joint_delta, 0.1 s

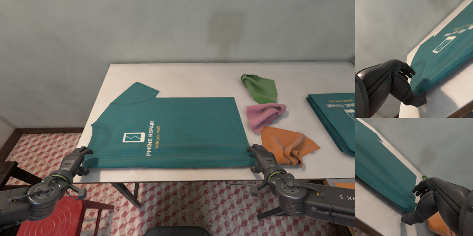R joints 33 78 -91 130 -33 -56 110, 383 -279 831, 37 1 -93, 93 2 37, 57, tips 13 4 104, 18 75 105, 4 74 105, -10 75 102, -23 76 92. L joints 22 86 -82 127 -39 -49 118, 373 333 831, 37 0 -93, -93 -2 -37, 57, tips 13 -4 104, 17 -75 105, 3 -74 105, -10 -74 103, -23 -74 92. Torso joints 748. Base. Head 0 52. Camera 127 0 1412, 62 0 -79, 0 -100 0

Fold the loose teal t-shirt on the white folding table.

R538543522550618523426501t500500500i500501500m499501501r500500500l500500500 L528553527547619541427501t500500500i500500500m500500500r500500500l500498499 B500500500 E500500
